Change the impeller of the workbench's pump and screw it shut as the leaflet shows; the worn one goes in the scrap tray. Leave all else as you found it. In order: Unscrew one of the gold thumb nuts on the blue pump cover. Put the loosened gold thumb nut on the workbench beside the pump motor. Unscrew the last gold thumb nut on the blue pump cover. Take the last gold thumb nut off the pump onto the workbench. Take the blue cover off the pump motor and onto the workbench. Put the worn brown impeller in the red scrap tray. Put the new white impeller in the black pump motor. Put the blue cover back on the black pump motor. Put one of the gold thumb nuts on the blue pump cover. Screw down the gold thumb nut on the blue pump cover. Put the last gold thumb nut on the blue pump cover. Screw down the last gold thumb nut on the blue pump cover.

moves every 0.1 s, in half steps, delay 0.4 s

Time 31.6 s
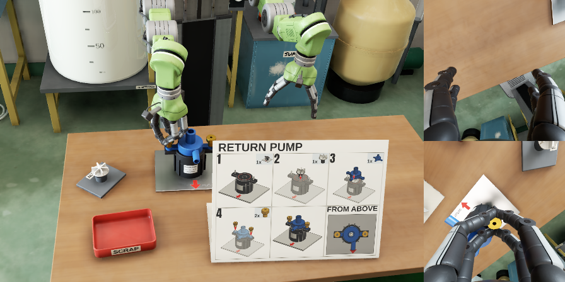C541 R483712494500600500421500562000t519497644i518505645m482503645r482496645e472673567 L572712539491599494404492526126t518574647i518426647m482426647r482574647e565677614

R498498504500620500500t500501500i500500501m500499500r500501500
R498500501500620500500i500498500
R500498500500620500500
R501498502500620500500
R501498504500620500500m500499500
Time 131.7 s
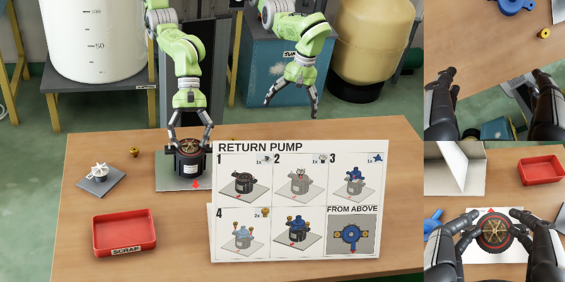C541 R497715493507577436401500489047t518468646i518532646m482533646r482468646e469683605 L572712539491599494404492526126t518574647i518426647m482426647r482574647e564674615

R500498503t500505499i500494499m500493499r500508499
R500490503t500499500i500503501m500498500r500501500
R501480502e501502494
R500466500
R498458501
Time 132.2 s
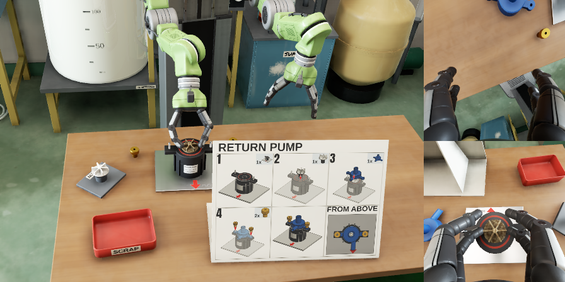C541 R497715493507577436401500489034t518474646i518524646m482529646r482471646e469683605 L572712539491599494404492526126t518574647i518426647m482426647r482574647e564674615

R500458503m500497500
R500470503r500502500
R501482502m500496500
Rr500503500
hold
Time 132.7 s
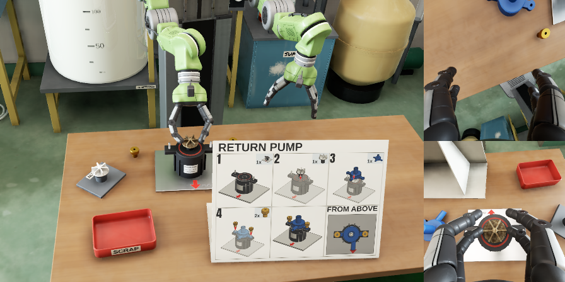C541 R497708493507577436401500489039t518472646i518528647m482530647r482471647e469681604 L572712539491599494404492526126t518574647i518426647m482426647r482574647e564674615

Rr500504499e502526493
Rm500496499e502526493
Rr500505499
hold
hold
